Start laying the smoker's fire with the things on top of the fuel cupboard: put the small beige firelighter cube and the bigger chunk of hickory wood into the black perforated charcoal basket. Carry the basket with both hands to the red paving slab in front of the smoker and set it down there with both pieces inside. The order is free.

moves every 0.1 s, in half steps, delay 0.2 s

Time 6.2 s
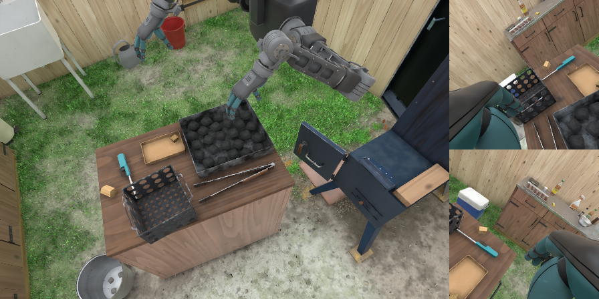C556 R421647464500600501411500454096t515488623i521606624m504606625r487607622e453633559 L502660402501600500589499546096t515512623i521394624m504394625r487393622e599661420

hold
R500494500 L500494500
R500482500e500482500 L500482500e500482500
R500464500e500464500 L500466500e500466500
R500450500e502452499 L500450500e500450500
R500446500e505452496 L500446500e501442502
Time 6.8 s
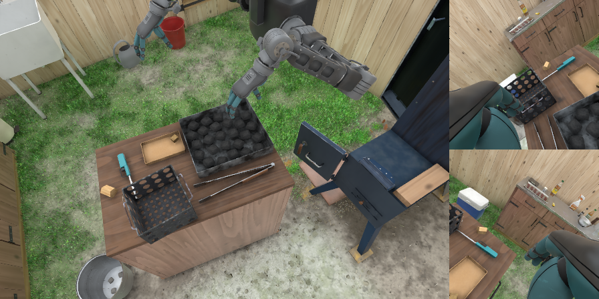C556 R421644465500600501411500454096t515488623i521606624m504606625r487607622e453632559 L503657402501600500589499546096t515512623i521394624m504394625r487393622e600659420

R500450500e503454497 L500450500e501446502
R500456500e500456500 L500456500e500456500
R500460500e500458500 L500458500e500460500
R500462500e500460500 L500460500e500460500
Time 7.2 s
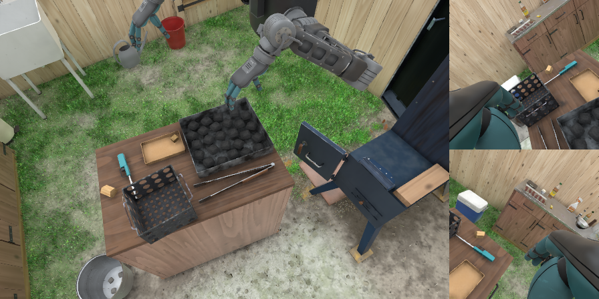C556 R421633465500600501411500454096t515488623i521606624m504606625r487607622e454622559 L503647402501600500589499546096t515512623i521394624m504394625r487393622e600648421

R499470498e494464502 L500470500e497472499
Re492478503 L500486500e497490497
Le495500498
R501502502 L500502500
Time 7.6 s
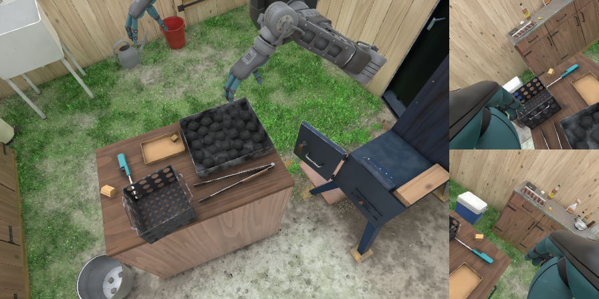C556 R421626464500600501411500454096t515488623i521606624m504606625r487607622e453614559 L503640402501600500589499546096t515512623i521394624m504394625r487393622e600640420

hold
hold
hold
B505500505
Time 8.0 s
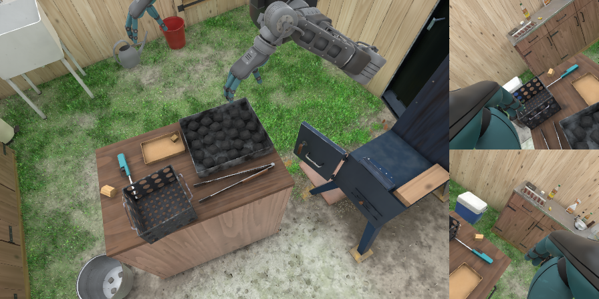C556 R421627464500600501411500454096t515488623i521606624m504606625r487607622e453613559 L502640402501600500589499546096t515512623i521394624m504394625r487393622e600641420

B513500512
B523500521
B532500529
B540500536
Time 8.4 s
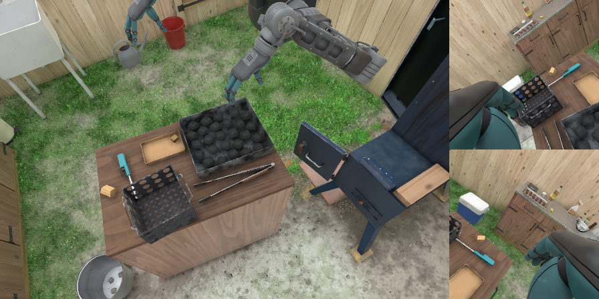C556 R420627461500600501412500453096t515488623i521606624m504606625r487607622e451613557 L503640400501600500588499547096t515512623i521394624m504394625r487393622e600641420

B548499543
B555497549
B561494555
B566492559
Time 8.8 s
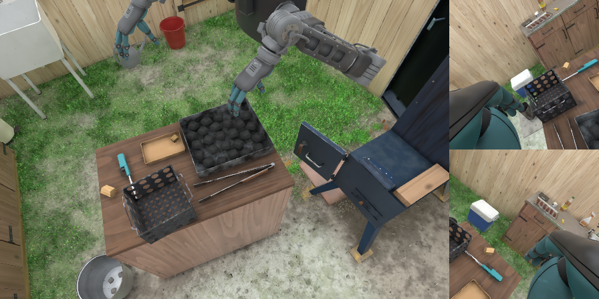C556 R416627439500600501418500443096t515488623i521606624m504606625r487607622e438613541 L505640388500600500582499557096t515512623i521394624m504394625r487393622e599641418

B570489563
B572485565
B572481565
B570478565
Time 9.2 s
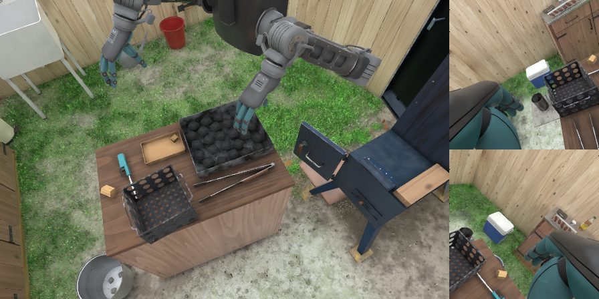C556 R411627408500600501428500430096t515488623i521606624m504606625r487607622e417613512 L508640373500600500572499570096t515512623i521394624m504394625r487393622e596641418

B568475564
B564474562
B559473558
B552472553
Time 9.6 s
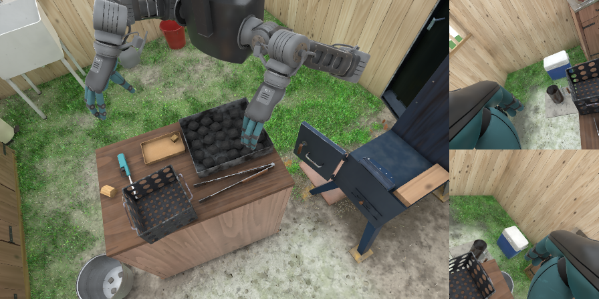C556 R409627379500600501442500418096t515488623i521606624m504606625r487607622e395613481 L510640361500600501558499582096t515512623i521394624m504394625r487393622e589641422

B546473548
B539476542
B531479535
B523483527
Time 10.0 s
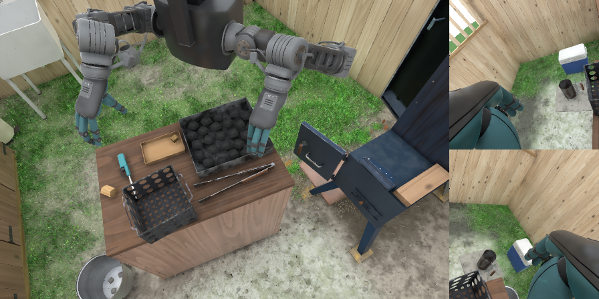C556 R409627359500600501455500411096t515488623i521606624m504606625r487607622e381613456 L512640356500600501545499589096t515512623i521394624m504394625r487393622e581641427

B516488519
B509494510
hold
hold
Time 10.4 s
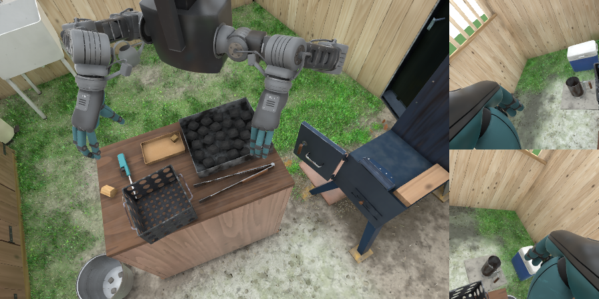C556 R410627350500600501461500408096t515488623i521606624m504606625r487607622e374613444 L513640355500600501538499592096t515512623i521394624m504394625r487393622e576641431

hold
hold
hold
R492508503500506500500t500511501i500489501m500488500r500488500 L490514508500506500500t500489501i500511501m500512500r500512500
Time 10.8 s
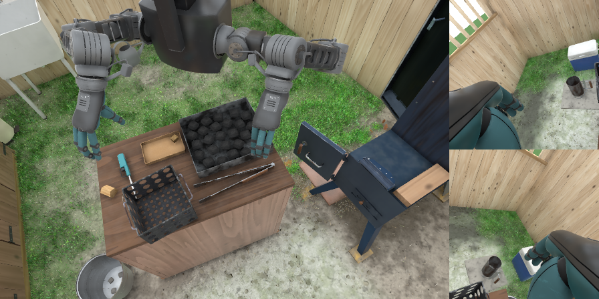C556 R411627350500600501462500408096t515488623i521606624m504606625r487607622e373613443 L513640355500600501538499592096t515512623i521394624m504394625r487393622e575641432

R483520506500512500500e482498504 L477530519500512500500
R469538509500522500500t500507501i500494500m500489500r500490500e469498509 L461552533500522500500t500487501i500513500m500512500r500512500
R457550511500530500500t500502500i500499500m500500499 L446568545500530500500t500488500i500511500m500512500r500512500
R443566514500540500500t500507501i500496501m500499500 L435582554500538500500t500488500i500512500m500512500r500512500
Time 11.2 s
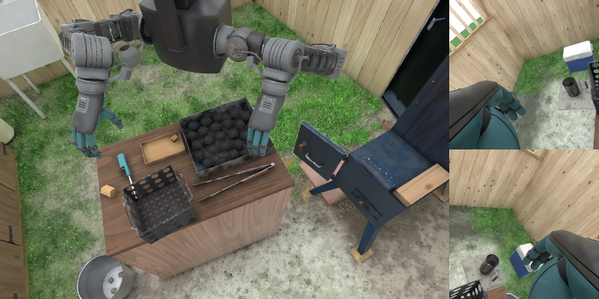C556 R408629351500600500456500410082t515498624i521595625m504596625r488596622e372613443 L510644358500600501543499590082t515502624i521405625m504405625r487404622e575644431

R436574517500544500500t500503500i500497500m500499500 L428586560500542500500t500488500i500512500m500512500r500512500
R435578520500548500500t500505500i500496500m500496500 L425584564500544500500t500489500i500510500m500511500r500511500
R435578520500548500500t500498499i500502499m500499500 L422582567502546499500i500504500m500502500r500506500
R434578518500548500500i500501500 L418578568502548499500t500499500i500503500m500504500r500504500
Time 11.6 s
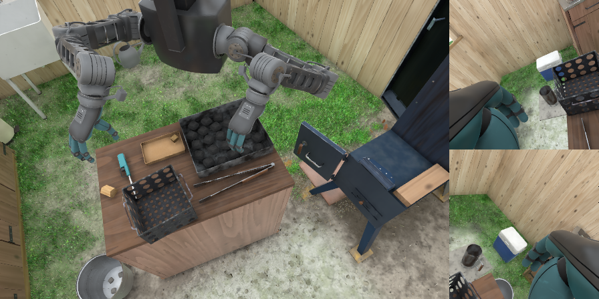C556 R397643354500600500433500426076t515502625i521592626m504594625r488594622e363615444 L497660369500600500566500575054t515488625i521420625m504419625r488418622e572664428

R434578518502548499500 L417574569500548500500t500500499m500501500e493526505
R434578518502548499500t500499500 L415570571500548500500t501488498i500509499m500506499
R435578520500546500500 L416566573501550502500t500498500i500501500m500502500
R434578518500546500500 L412560575501550502500t500492499i500504499m500503499e482506475
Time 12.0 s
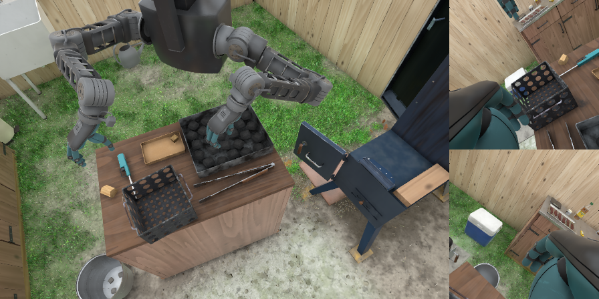C556 R383659358500600500412500453078t515500624i521593626m504593625r488594622e356621445 L480676383501600500587499549045t515483624i521424625m504423625r488424622e569673429

R434576518500548500500 L409556576501552502500t499505501i500496500m500499500e461526459
R434578518500548500500e485530499 L409550576500552500500e436550447
R434578518500548500500e489522500 L405546577501554502500
R434578518500546500500 L404542580501554502500
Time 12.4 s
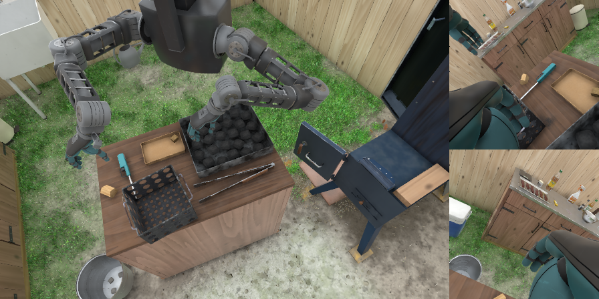C556 R370675361500600500401500484078t515500624i521593626m504593625r488594622e351629445 L462688398501600500599499515037t515478624i521427625m504426625r488424622e566675424

R436582517500544500500 L404540580500556500500
R442588517500542500500 L404534580500556500500
R448592515500538500500 L402534581500556500500
R455596512500532500500 L407542579501554502500
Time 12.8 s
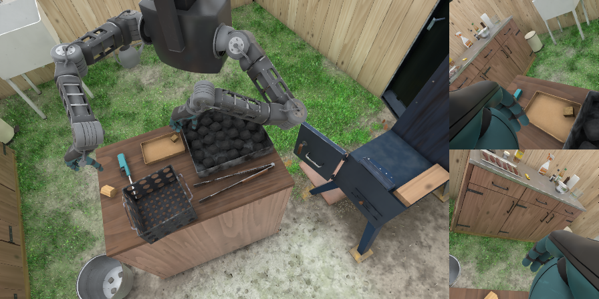C556 R357691365500600500401500516078t515500624i521593626m504593625r488594622e348635445 L442697414501600499597499476042t515482624i521425625m504425625r488424622e546689413

R461598510500526500500 L412556575501550502500
R471602508500522500500 L425578564500542500500
R479602508500516500500 L440594552500534500500
R487594505500510500500 L459606534501524502500
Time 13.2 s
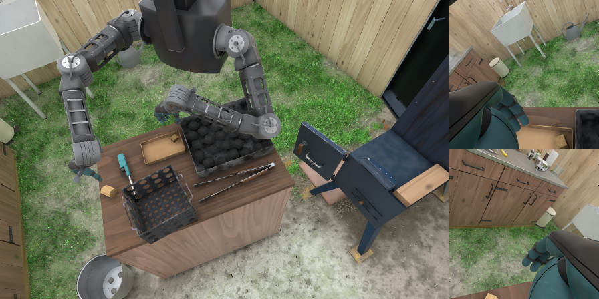C556 R348711367500600500407500538078t515500624i521593626m504593625r488594622e348646444 L424706430500600500582500443042t515482624i521425625m504425625r488424622e523699407

R492580503500506500500 L477606519501514502500
R497560499 L490586508500506500500
R499540498 L497558503500502500500
R499520498498500501500 L500528500
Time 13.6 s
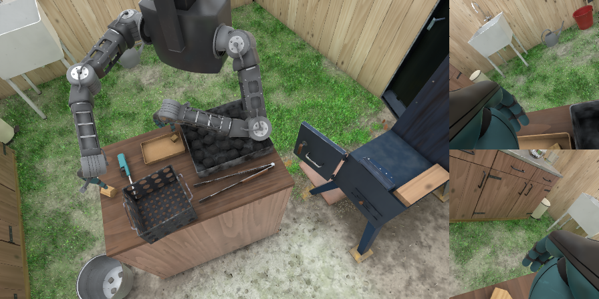C556 R345729368500600501410500544078t515500624i521593626m504593625r488594622e351656443 L416727436500600500572500431042t515482624i521425625m504425625r488424622e516706412

L500510500
R500500500
hold
hold
hold
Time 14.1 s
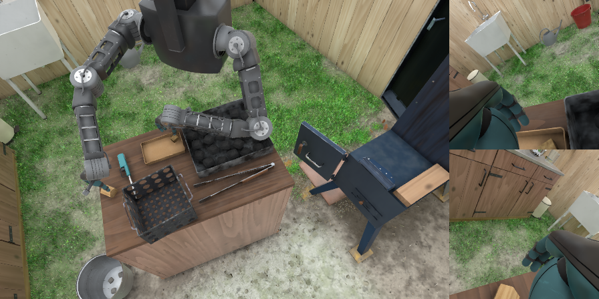C556 R345733368500600500410500544078t515500624i521593626m504593625r488594622e353659442 L416733437500600500572500430042t515482624i521425625m504425625r488424622e517707414

R501516502500502500500 L503516501
R504536505 L505536502
R505556507502502499500 L508556504
R505564507502504499500t500506500i500496500m500495500r500496500 L508564504
R501562504 L505562502
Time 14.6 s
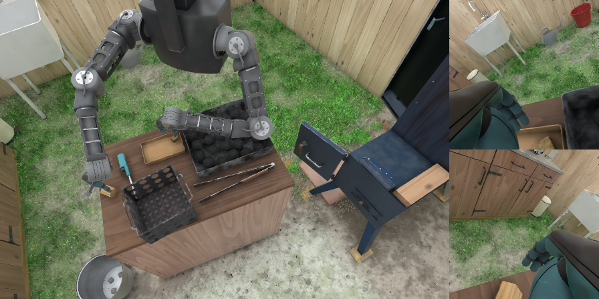C556 R346738369500600500411500545078t515500624i521593626m504593625r488594622e353660442 L416737437500600500572500431042t515482624i521425625m504425625r488424622e518708415

R503552501t500506500i500496500m500495500r500496500 L503552501t500499500r500502500
R500538500i500496500m500496500r500495500 L500538500t501494499i500502500m500501500
R500526500t500506500i500497500m500498500 L500526500t500498500m500502500
R500514500t500501500 L500514500t500495499m500501500
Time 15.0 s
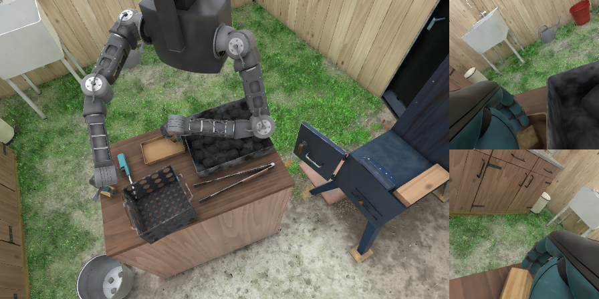C556 R346749370500600501412500547067t515506624i521589626m504588625r488590622e359667441 L417749437500600500572500431041t515481624i521425625m504425625r488425622e521710418

Ri500499500 Lt501491499i500504500m500502500
L500502500t500502500i500500501m500500501
R498500501
hold
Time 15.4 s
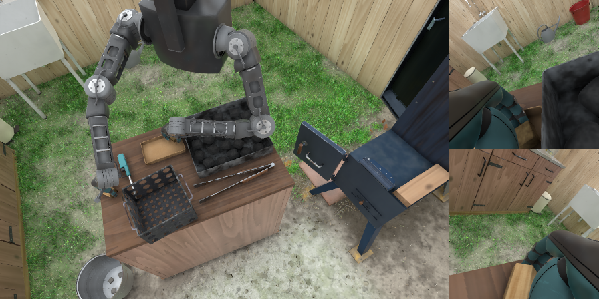C556 R346752370500600500411500546063t515508624i521586626m504586625r488586622e361670441 L417751437500600500572500431031t516473623i521428625m504427625r488426622e521711419

Li500498500
Rt500505500i500496500m500495500r500495500 Lt500496501i500506500m500506500r500505500
hold
Rt500505500i500495500m500495500r500495500 Lt500495500m500506500r500505500
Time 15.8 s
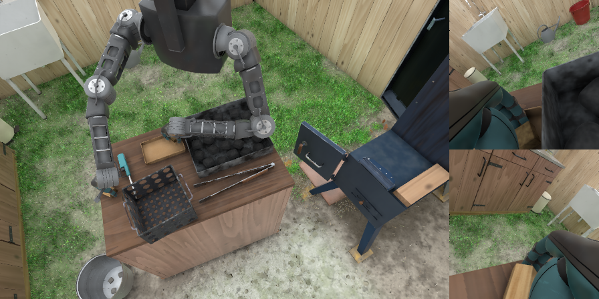C556 R346752370500600500411500546063t515508624i521586626m504586625r488586622e361670441 L417751437500600500572500431038t515480624i521428626m504427626r488426622e521711419

Rt500505500i500495500m500495500r500495500 Lt500494500i500507500m500506500r500505500
Ri500495500m500495500r500495500 Lt500494500i500506500m500506500r500505500
Rt500499500i500500499m500495500r500495500 Lt500499500i500507500m500503500r500505500
Ri500501500m500495500r500495500 Lt500494498i500504498m500502498r500507500
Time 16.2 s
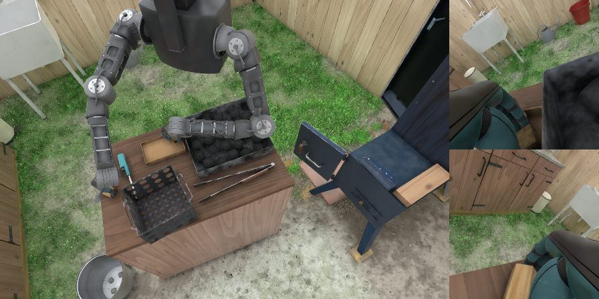C556 R346752370500600500411500547051t515513624i521580626m504579625r488578622e361670441 L417751437500600500572500431025t515475625i521434626m504435626r488434622e521711419

Rt500507500i500496500m500499500 Lt501485496i500507497m500503498
Rt501517498i500491499m500498499 Lt502477493i500510496m500505497
Rt501523496i500488498m500496498 Li499512496m500506498
R500494500 L500492500m500507498r500501500e499502504
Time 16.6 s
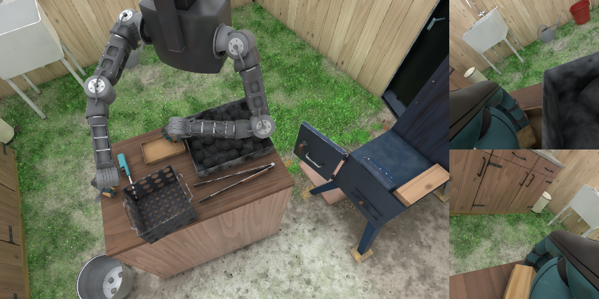C556 R346752370500600500411500547050t515513624i521579625m504577626r488574622e361670441 L417751437500600500572500431024t515474625i521435625m504435625r488440622e521711419

R500484500t501521496i500487498m500493498r500498500 L500476500
R500466500t501520497m500492499 L498450501
R499450498i499486498 L500422500
R499430498 L497396497500496500500
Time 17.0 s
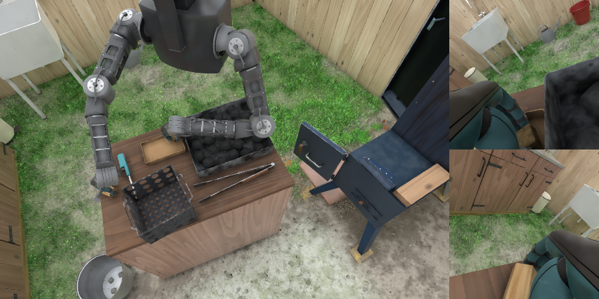C556 R346750370500600501411500546048t515516624i521579625m504578625r488573622e360669441 L417748437500600500572500431023t515473624i520435625m504435626r488441622e521711420

R500416500 L495382493500492500500
R499404504 L489382481500480500500
R500400511 L482394464502462499500
R501402525 L476416451502450499500
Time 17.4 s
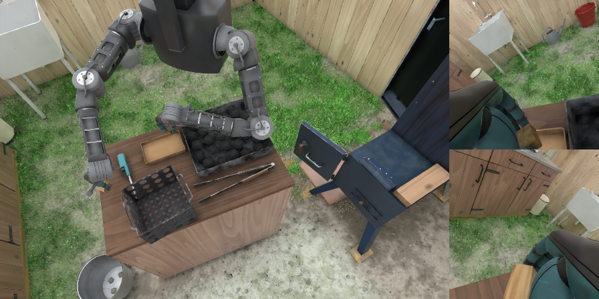C556 R346735370500600500411500546048t515515624i521579625m504577625r488572622e354661442 L416727436500600499575500433023t515473624i520435625m504435626r488441622e518707414

R501410542500502500500e447434530 L474442446501444502500e486490486
R500426564501504502500e445418537 L471464445500442500500e485496493
R500444581501506502500e446414545 L471478445500442500500e484500497
R500464594502506499500e448424551 L471486445500442500500
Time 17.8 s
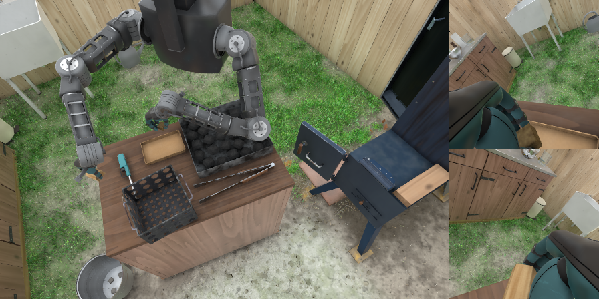C556 R346716376500600499412500547048t515515624i521579625m504577625r488572622e344649447 L412712426500600500593500464023t515473624i520435625m504435626r488441622e513703409

R500482600502506499500e450438556 L473494444500442500500
R499494603502506499500e449462559 L473498444500442500500
R500500604502506499500e450478561 L473500444498442501500
R500502604502506499500 L471500445498442501500
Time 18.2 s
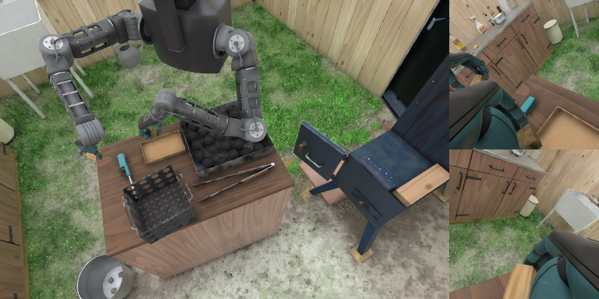C556 R346709395499600499414500550048t515515624i521579625m504577625r488572622e333633457 L406709415500600501600500504023t515473624i520435625m504435626r488441622e510704409

R500502604502506499500 L472500446498442501500
R499502603502506499500 L471500445500442500500
R499502603502506499500 L471500445500442500500
R501504596502506499500 L472500446498444501500
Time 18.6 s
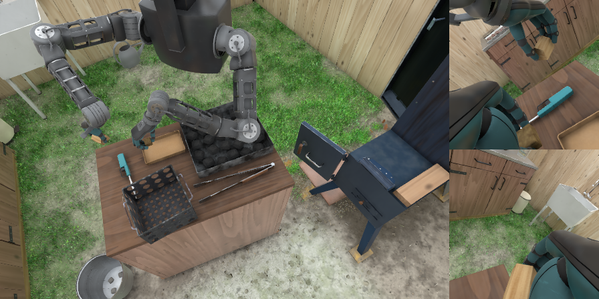C556 R346709416499600499416500553048t515515624i521579625m504577625r488572622e323630470 L401709403500600500590500544023t515473624i520435625m504435626r488441622e503704409

R499502585502506499500 L475500449498448501500
R501502566 L480500456500456500500t500480494m501507497e462488495
R500500547502504499500 L485500469500468500500e475478484
R501500525 L491500480497480499500e489476481
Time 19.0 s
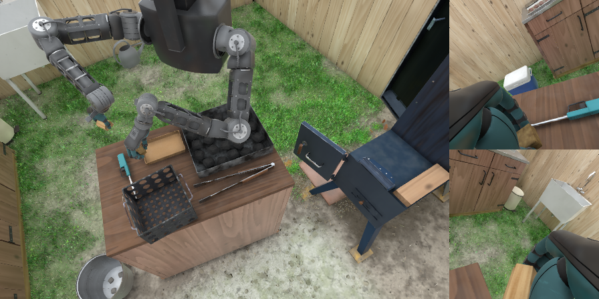C556 R346709434499600499418500557048t515515624i521579625m504577625r488572622e315631483 L395709392500600500567500574023t515473624i520435625m504435626r488441622e494704410

R500500511
hold
hold
hold
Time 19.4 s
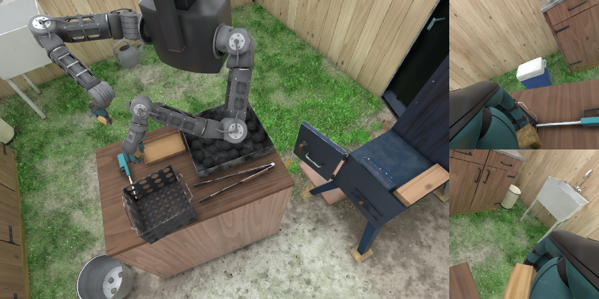C556 R346709439500600500418500558048t515515624i521579625m504577625r488572622e313631487 L393709389500600500557500582023t514473624i520435625m504435625r488441622e490700407

B500499502
B503497508
B508493517
B514489527
Lt502480494 B518485537
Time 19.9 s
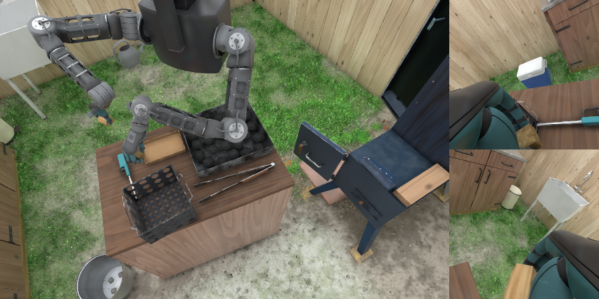C556 R347709438500600500418500557048t515515624i521579625m504577625r488572622e313631486 L394710388500600500556500583023t514473624i520435625m504435625r488441622e490700407

L497498499 B522480545
B526475553
B529471561
B532466568
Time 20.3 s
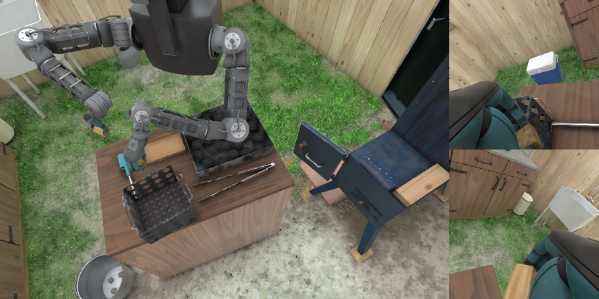C556 R345709422500600500412500547048t515515624i521579625m504577625r488572622e307631469 L398709378500600500547500588023t514473624i520435625m504435625r488441622e491700407

B533461574
B534456578
B533451582
B531447585
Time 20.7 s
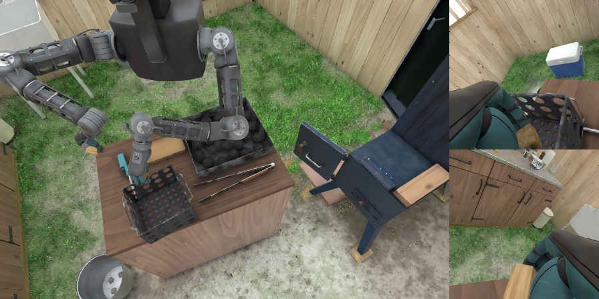C556 R344709396500600500404500529048t515515624i521579625m504577625r488572622e298631435 L405709363500600500529500596023t514473624i520435625m504435625r488441622e491700409

B529444587
B527442588
Lt503480494 B523441587
B518441586
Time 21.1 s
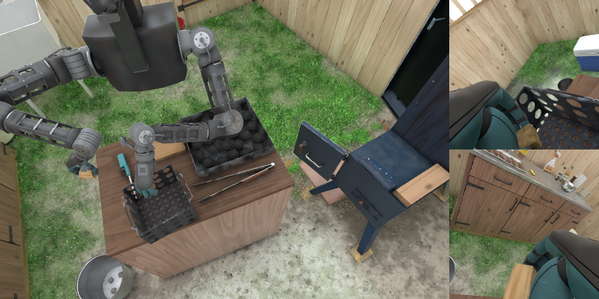C556 R346709368500600500400500505048t515515624i521579625m504577625r488572622e292631395 L412709350500600500505500600023t514473624i520435625m504435625r488441622e486700416

B513442583
B509444579
B506448575
B503453569
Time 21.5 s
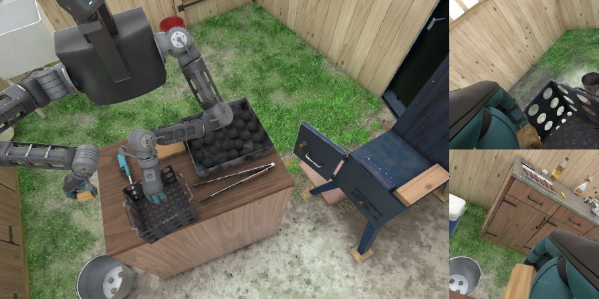C556 R351709346499600500402500481048t515515624i521579625m504577625r488572622e293631359 L420709345500600500481500598023t515473624i520435625m504435625r488441622e476700425

R503500501 B500458563
B498463555
B498469548
B497475539
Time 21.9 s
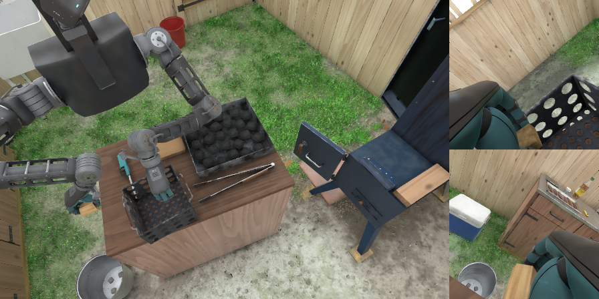C556 R357709334500600500407500463048t515515624i521579625m504577625r488572622e298631334 L425709346500600500463500593023t515473624i520435625m504435625r488441622e464700436

B497481530
B498488520
B499494511
hold
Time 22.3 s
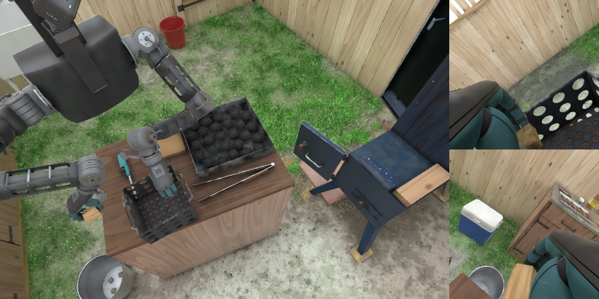C556 R361709329500600500412500453048t515515624i521579625m504577625r488572622e303631322 L427709348500600500453500588023t515473624i520435625m504435625r488441622e456700442

hold
hold
hold
L493514494
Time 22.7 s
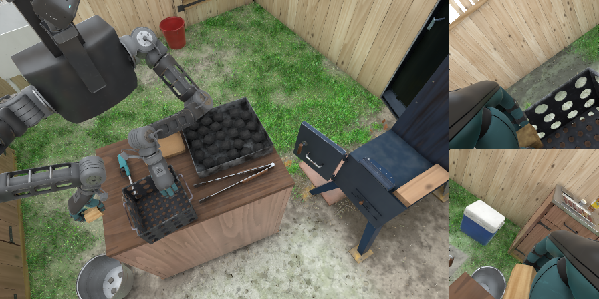C556 R362709329500600500412500452048t515515624i521579625m504577625r488572622e304631320 L427709349500600500452500588023t515473624i520435625m504435625r488441622e454700443

L486532490
L480560486
L480580486
L488594491
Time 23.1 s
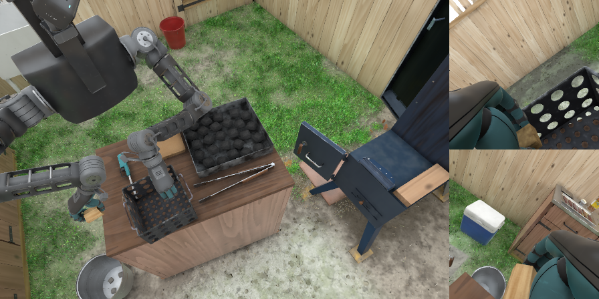C556 R362709329500600500412500452048t515515624i521579625m504577625r488572622e304631320 L426713347501600500452500588023t515473624i520435625m504435625r488441622e453701443

L495598498
L500600500
L502598499e493520526
L500586500
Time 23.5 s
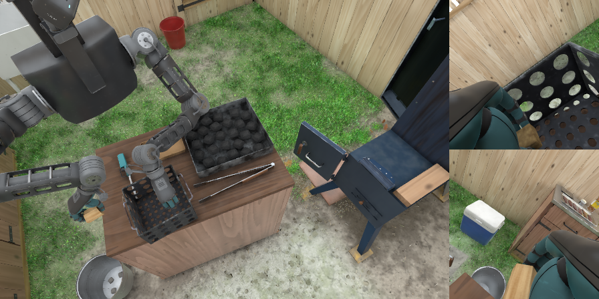C556 R362709329500600500412500452048t515515624i521579625m504577625r488572622e304631320 L423732346501600500452500588023t515473624i520435625m504435625r488441622e450707447

L502572499
L500550500
L500532500t501485496i500509498m500505499
L500514500t500495499i500503499m500502499
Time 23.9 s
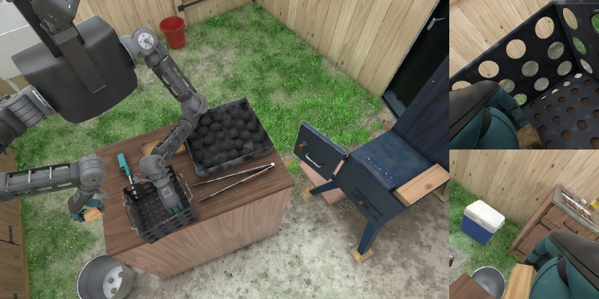C556 R362709329500600500412500452048t515515624i521579625m504577625r488572622e304631320 L424750346500600500452500588023t515473624i520435625m504435625r488441622e447711452

L500506500t500501500i500499500m500499500r500499500
Lt500503500i500497500m500497500r500496500
Lt500505500i500495500m500495500r500494500
Lt500508500i500492500m500492500r500485500
